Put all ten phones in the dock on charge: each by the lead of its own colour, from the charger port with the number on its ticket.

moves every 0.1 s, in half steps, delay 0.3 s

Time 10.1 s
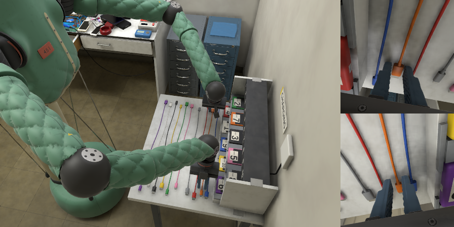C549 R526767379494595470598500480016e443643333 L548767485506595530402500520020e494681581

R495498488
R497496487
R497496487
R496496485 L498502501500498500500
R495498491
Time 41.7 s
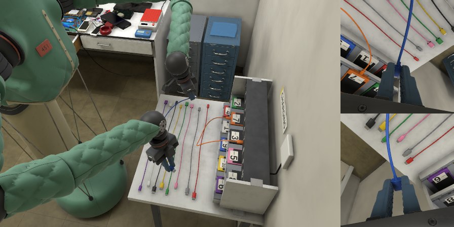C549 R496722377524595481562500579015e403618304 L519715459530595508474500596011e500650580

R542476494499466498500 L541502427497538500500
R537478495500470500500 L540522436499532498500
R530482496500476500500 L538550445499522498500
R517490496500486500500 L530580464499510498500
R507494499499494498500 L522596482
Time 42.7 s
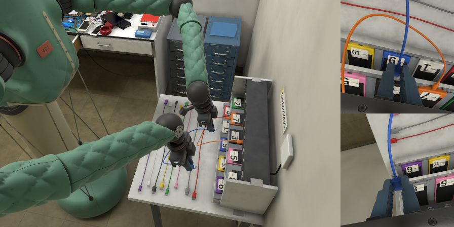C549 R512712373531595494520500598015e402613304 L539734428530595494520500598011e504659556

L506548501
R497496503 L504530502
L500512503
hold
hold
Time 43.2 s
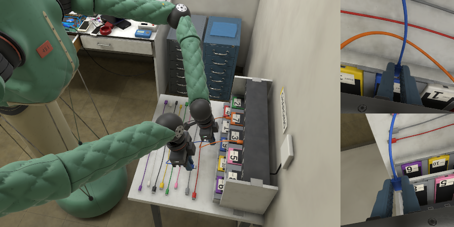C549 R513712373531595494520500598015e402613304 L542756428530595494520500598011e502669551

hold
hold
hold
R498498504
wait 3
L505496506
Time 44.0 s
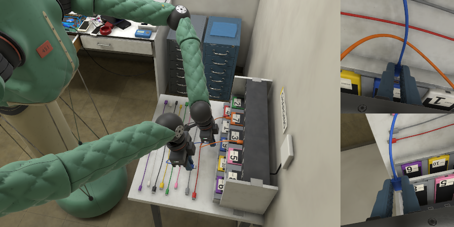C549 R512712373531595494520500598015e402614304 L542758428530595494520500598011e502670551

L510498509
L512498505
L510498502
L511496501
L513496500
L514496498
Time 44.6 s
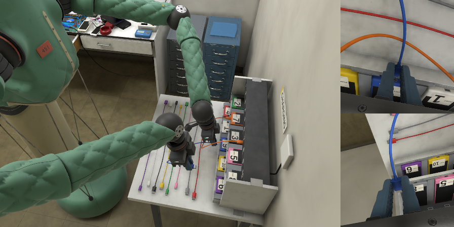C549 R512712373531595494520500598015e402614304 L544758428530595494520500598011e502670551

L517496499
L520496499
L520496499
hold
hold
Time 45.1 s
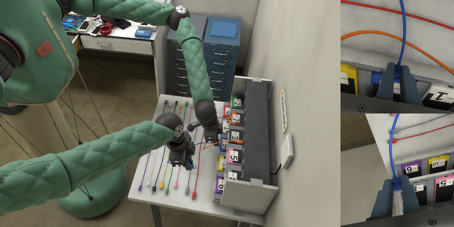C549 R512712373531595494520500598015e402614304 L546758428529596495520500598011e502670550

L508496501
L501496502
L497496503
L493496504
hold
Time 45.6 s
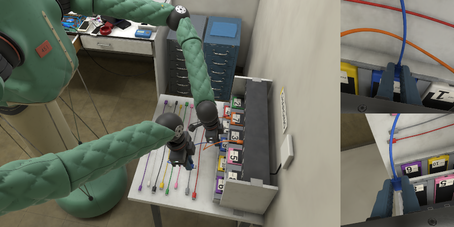C549 R512712373531595494520500598015e402614304 L547758428529596495520500598011e502670549

hold
hold
hold
L495496504500500500510
L495496504500500500508
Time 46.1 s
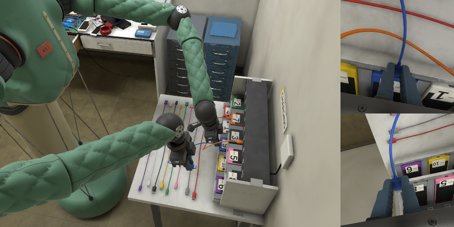C549 R512712373531595494520500598015e402614304 L547758428531595494520500598011e502670551

hold
hold
L497494503
L494480502
L490462503
L484440503
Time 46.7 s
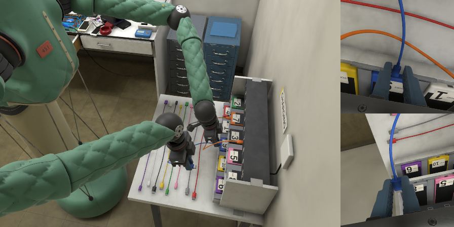C549 R512712373531595494520500598015e402613304 L546758428531595494520500598019e502670551

L481424505
L480408507
L477400506
L475394505
R501496504 L474400509
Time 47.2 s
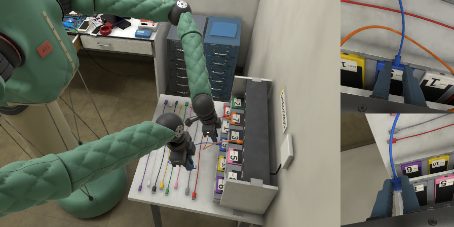C549 R512712373530595494520500598015e402614304 L544746429531595494520500598019e503664553

R515500511 L470404517500498500500
R529506520 L463416528500494500500
R547512529 L464444535501482502500
R559514534e574506542 L471466537501470502500
R572516537 L472484539500464500500
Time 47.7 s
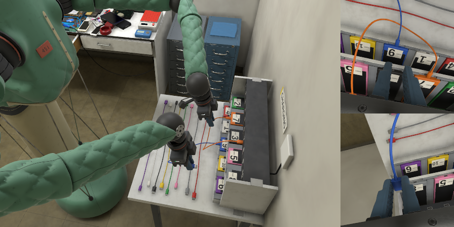C549 R514712374531595494520500598015e404614305 L537720431531595494519500598019e505651559

R578518537 L471492540500462500500
R581518532 L469496541500462500500
R580516522 L469496541500464500500
R575514508e564526549 L469496541500466500500
R562512500e554524543 L473498536500470500500
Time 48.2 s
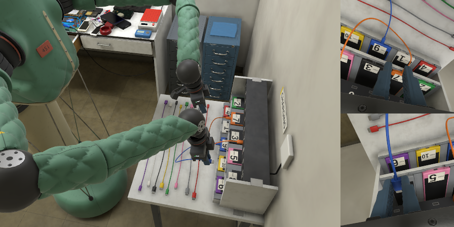C549 R531717382530595494520500598015e421615315 L529712440531595502493500600019e504647565

R549506496e541522534 L477498529500474500500
R533504496e533522527 L482496522500480500500
R517500499 L490496513
hold
hold
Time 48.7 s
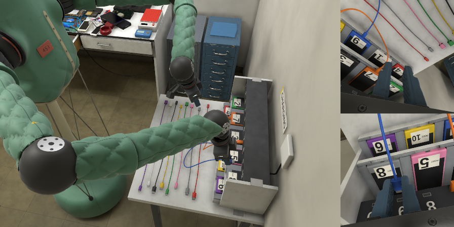C549 R550722384530595494520500598015e434619324 L522712450529595511464500593019e503649569

hold
L497496503
hold
hold
L498498504
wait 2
L497496503
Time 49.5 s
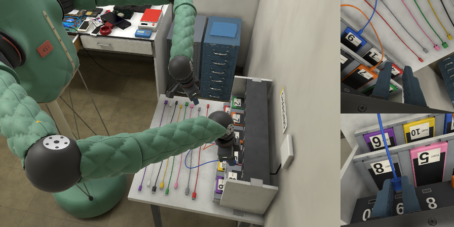C549 R552722383531595494520500598015e435619326 L521712451529595512460500592019e503649570

R498496501
R502498496
R506498492
R511496494
R512496498
R511496501
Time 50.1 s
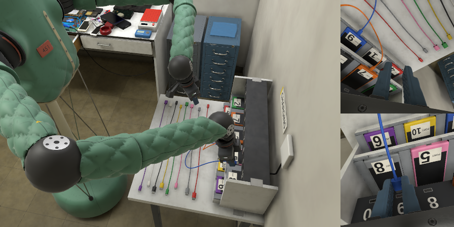C549 R553723382530595494520500598015e435620326 L521712451529595512460500592019e503649571

R511496501500500500500
R514496498
R519496497
R520496496
R520496496
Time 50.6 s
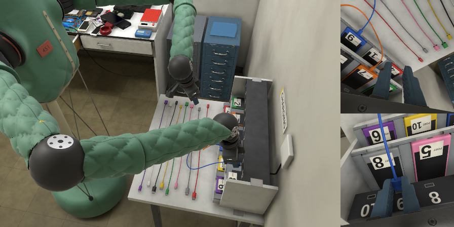C549 R556723381530595494520500598015e437621327 L521712451529595512460500592019e503649571

R514496498
hold
R507498499
R503498500
R498496501
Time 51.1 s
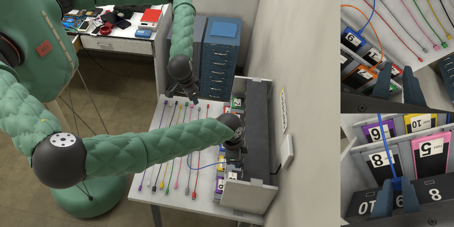C549 R557723381528596494520500598015e438622328 L521712451529595512460500592019e503649570

R494496502
hold
hold
R495496504500500500510
R495496504500500500507
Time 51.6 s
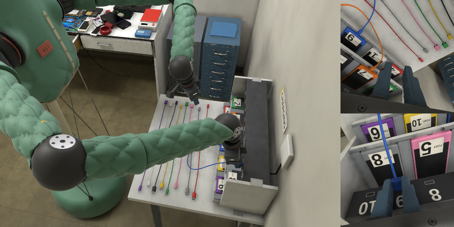C549 R557723381530595494520500598015e437621327 L522712451529595512460500592019e503649570

hold
hold
R497494503 L498498504500498500500
R494480502 L497498515500490500500
R491462502 L497498528500482500500
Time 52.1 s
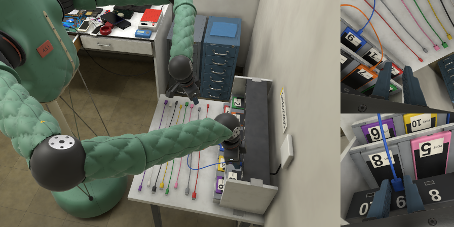C549 R557723381530595494520500598022e437621327 L521712451529595512460500592019e503649571

R483448504500504500500e501480504 L496496542500474500500
R474448506500510500500 L497496552498470501500
R467462507500520500500 L496496558500466500500
R461478506498530501500 L497498559500462500500
R460488508498536501500 L496500558500462500500
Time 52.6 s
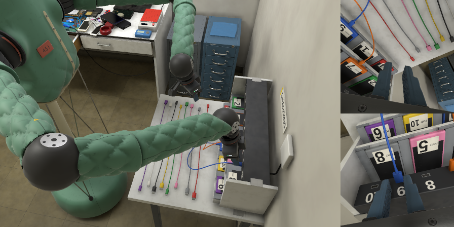C549 R555715381530595494522500598022e435617326 L521712458526595516447500585019e502650574

R458492506500538500500 L496500558500462500500
R457494505500536500500 L496498558500464500500
R454494504500536500495 L495496556500464500500e490490532
R453494503500536500500 L495498559500464500500e490484529
R453494500500536500500 L495500556500462500500e490482529
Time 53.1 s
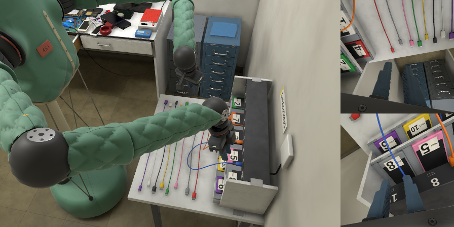C549 R543711383527595484552500585022e431611324 L521712474519595525420500559019e498652586

R453496500500536500500 L495510556501462502500e490480529
R455498499500536500500 L496516555500464500500e489488527
R455500499500536503500 L498536551500472500500
R455498499500536503500 L499556545500480500500
R456498497500536500500e507502505 L500578528500490500500
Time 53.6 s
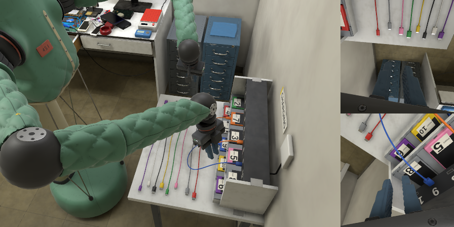C549 R531710383520595476577499563017e428609322 L520714489509595529404500529019e495646597

R455500496500536500500e505502503 L502592512
R452500496500536500500e504506502 L503602500
R454500494500536500500e504508502 L502598493500500500500
R452500496500536500500e504510502 L501592492
R452500496500536500500e503510500 L499582493
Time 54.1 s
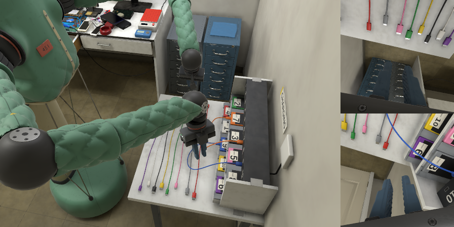C549 R521711382512595471593500537017e427608321 L521733496506595530402500520019e492653601

R452504498500536500500e502510499 L499568496
R455508499500538500500 L500550497
R455514499501538502500 L499528498
R457520499501534502500
R459538500500526500500
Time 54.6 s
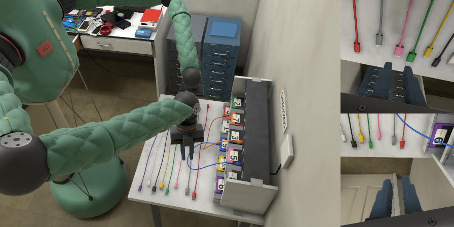C549 R509712381502595469600499505017e423608318 L521755494506595530402500519019e492665596

R462560501498516501500
R474580503498508501500e527544511
R489592506e537548519
R499598508e539554522
R504598507e540566524
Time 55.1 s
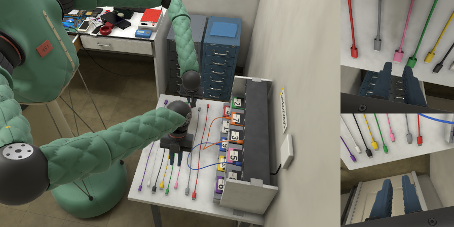C549 R499723381494595470598500481017e422614316 L521758494506595530402500520019e492667595

R505588506e525582511
R502578506e519584510 Le502506490
R500566503
R503546503
R501526504
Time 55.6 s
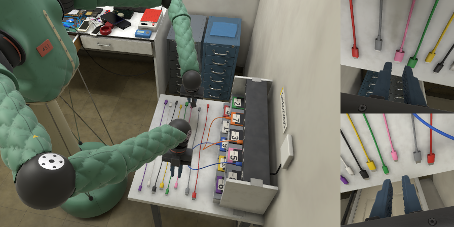C549 R499749382493595469598501480017e429628319 L522758494506595530402500520019e492666595

hold
R498496501
hold
hold
hold
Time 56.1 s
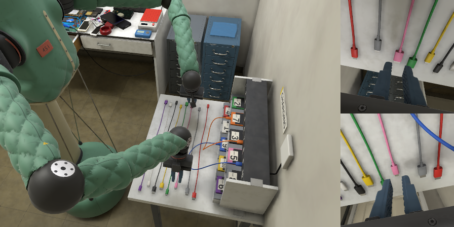C549 R500758383493595469598500480017e431637321 L521758494506595530402500520019e492667595

L500498500
R499496498
L499498498
hold
hold
hold
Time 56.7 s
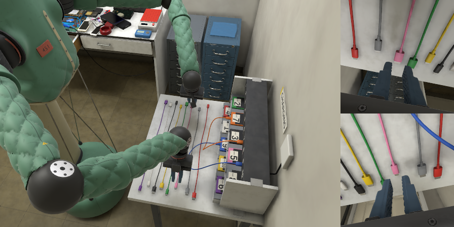C549 R500758382494595469598500480017e431637321 L522758494506595530402500520019e492667595

R496512501 L496504495
R494524502 L494512487
R494530502 L493518482
R496528501 L494520484
R497522503 L494520489
R497514503 L496518495
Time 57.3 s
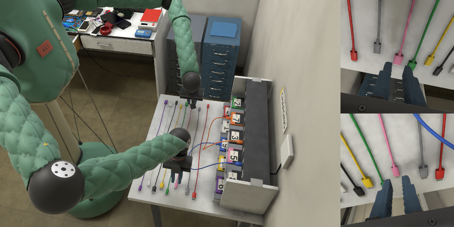C549 R500761382494595469598500480017e431638321 L521759492506595530402500520019e493668593

R498510501 L498516501
R497508500 L498516501
R498504501 L498512501
R498502501 L497506503
L498502507
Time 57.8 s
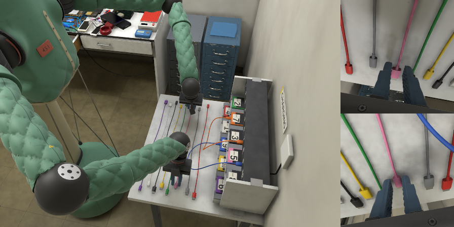C549 R499767383494595469598500480017e432642322 L521765489506595530402500520019e493671590

L500498513
L502498514
L502498514
L500498516
L500496516
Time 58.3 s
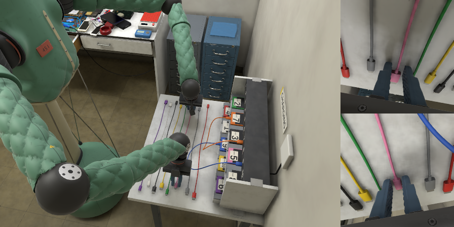C549 R499768383494595469598500480017e433643322 L521767491506595530402500520019e492672591

L499498508
L500500503
hold
L498500501
hold
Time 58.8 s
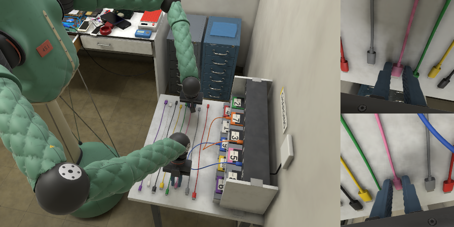C549 R499768383494595469598500480017e433643322 L521767494506595530402500520019e491672594

hold
R498500501500500500483 L498500501500500500481
hold
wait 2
R494490502 L496492501
R489474506 L492476499
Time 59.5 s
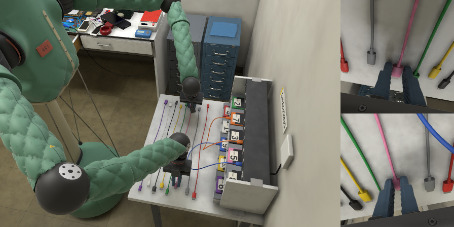C549 R500768383494595469598500480011e433643322 L521767494506595530402500520015e491672594

R481462511502496499500e497484497 L482464500500504500500
R466462515500486500500e496478495 L467462501500510500500
R454462520500478500500e493480495 L453462500500520500500e500496497
R451454525500470500500 L446458495500530500500e504478502
R462448523500464500500 L455456493500534500500e507472499
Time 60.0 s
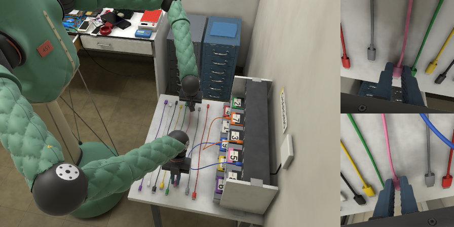C549 R498764384494595470598500482011e431640321 L520764494506595530402500521015e491670595

R479438522500462500500 L468452490500536500500e509470498
R497432518498464501500 L484450487500534500500
R511428517498462501500 L496446485500536500500
R517428514500462500500 L501444486500536500500
R517430514500462500500e499458506 L504444486500536500500
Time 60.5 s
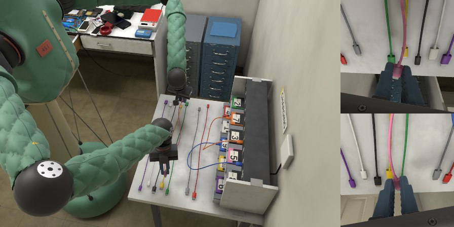C549 R488751389504595469600499510011e427631317 L509753492514595527411500545015e492664598

R521428516500462500500 L506444485500536500500
R527430517500462500500 L507444484500536500500
R534434516500464500500 L509446482500536500500
R541440518500464500500 L513448481500534500500
R548448517500462500500 L516452479500534500500
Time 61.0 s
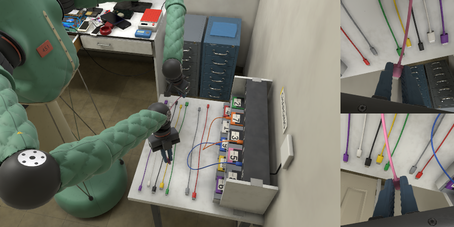C549 R493733393514595472590500544011e424619317 L509739488523595521431500572015e493654599

R555454517500462500500e518476519 L519452476500536500500
R561462517500462500500 L521454475500536500500
R564470517500464500500 L525456474500536500500
R565478519502464499500 L528462474500536500500
R568482516500462497500 L533462470500536500500
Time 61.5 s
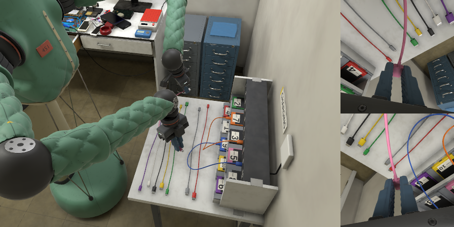C549 R505718397522595479570500572011e424610318 L513726483528595513458500591015e494645598

R568490513499462498500e534506529 L534468469500534500500
R568494513500462500500e537508532 L536472468499534498500e509482482
R568506516500466500500 L535476471499534498500
R568524513502470499500 L532478473500532500500
R559550511500480497500 L528484477500526500500
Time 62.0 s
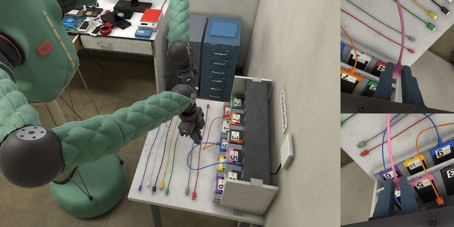C549 R524714401528595487541500591011e430609323 L522716475530595504490499600015e495639596

R545574504 L523488481499522498500
R531586503e549562537 L515490487499514498500
R521578501500500500500e540556532 L503494495500506500500
R513564500e534552529
R507550499e522542521
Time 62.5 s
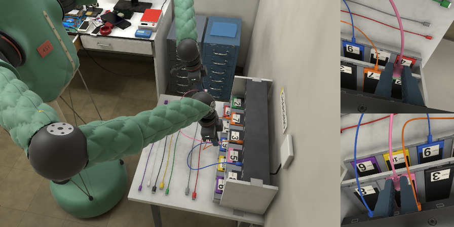C549 R541726404530595494520500598011e440619331 L531712467531595494518500598015e497635593

R504526499
R500512500
hold
hold
hold
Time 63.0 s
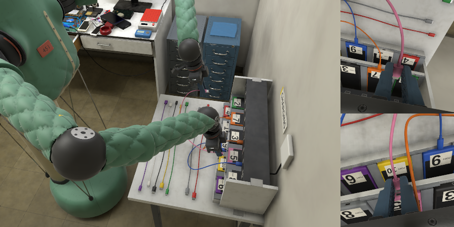C549 R545740404530595494520500598011e444625334 L531712467530595494520500598015e497635593

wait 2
R502496496
R508496491
R509496492
R510496497
R510498500
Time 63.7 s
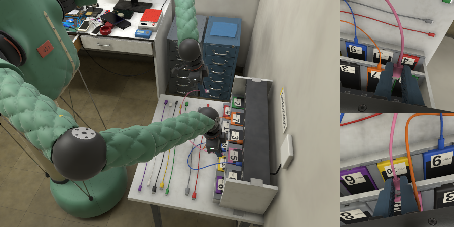C549 R545740403530595494520500598011e444625334 L531712467530595494520500598015e497635593

R510498497
R513498497
R515496496
R516496497
R517498496
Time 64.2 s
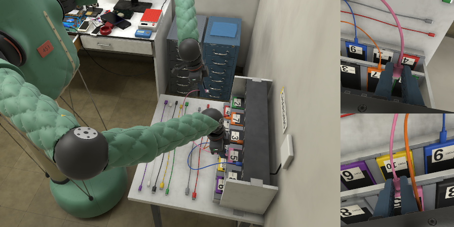C549 R549740402530595494520500598011e445626335 L531712467530595494520500598015e497635593

hold
R513496497
R506496498
R502496499
R496496501
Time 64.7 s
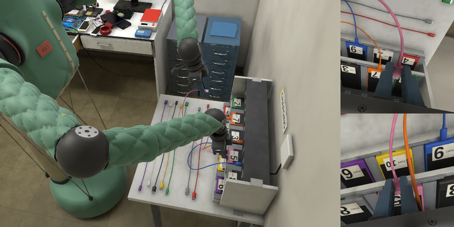C549 R550740402528596494520500598011e446627336 L531712467531595494520500598015e497635593

R493496501
hold
R493496501
hold
hold
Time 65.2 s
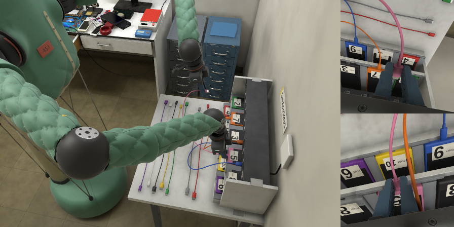C549 R550740402530595494520500598011e445626335 L532712467530595494520500598015e497635593

R494496499500500500510
hold
hold
hold
R498496501
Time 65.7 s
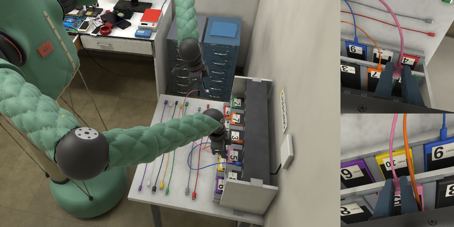C549 R549740402531595494520500598019e445626335 L531712467530595494520500598015e497635593

R494482502
R490464503
R483444504
R475430505e491468495
R467418504e489462493
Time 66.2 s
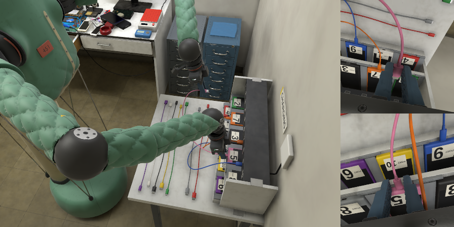C549 R549739402530595494520500598021e445626335 L531712467530595494520500598015e497635593

R459416503e481462487 L499496498
R448424494500506500500 L508498485
R439438480500514500500 L519498469
R441460466501524502500 L530494452
R439478457501530502500 L535496439
